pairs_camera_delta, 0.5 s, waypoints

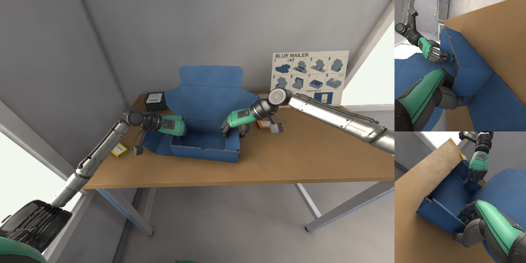R 151 19 546, 5 61 79, -98 -11 15, 32, tips 15 25 124, 21 73 125, 4 72 125, -13 68 122, -28 70 109. L -71 11 577, 13 19 97, -99 -4 14, 0, tips 12 -41 124, 18 -54 125, 6 -45 63, -10 -43 56, -22 -42 50. Base. Camera 419, -3 -76 -65

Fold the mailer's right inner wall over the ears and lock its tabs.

R: position x=+0 y=+0 z=+2 rotation rx=-0.1 ry=+0.3 rz=-0.2 grip=-18 thumb thumb_x=+1 thumb_y=+19 thumb_z=-5 index index_x=-1 index_y=-10 index_z=-2 middle middle_x=+0 middle_y=-6 middle_z=-1 ring ring_x=+0 ring_y=-1 ring_z=+0 little little_x=+0 little_y=-2 little_z=+0 | L: position x=+0 y=-2 z=+0 rotation rx=-0.9 ry=-0.1 rz=+0.6 thumb thumb_x=+4 thumb_y=-15 thumb_z=-5 index index_x=+1 index_y=+16 index_z=-7 middle middle_x=+0 middle_y=+0 middle_z=+0 ring ring_x=+0 ring_y=+0 ring_z=+0 little little_x=+1 little_y=+0 little_z=+0 | base forward=+0 left=+0 turn_left=+0.0
